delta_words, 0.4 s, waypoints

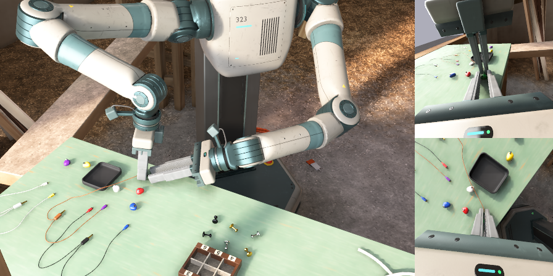R -173 814 912, -14 99 1, 3 0 100, 5. L -140 814 909, -94 33 3, 4 1 100, 20. Camera 830, 0 61 80, 100 0 0

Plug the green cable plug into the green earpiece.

R left 2 tipright 1 close 5 L left 5 down 1 tipaway 0 close 20
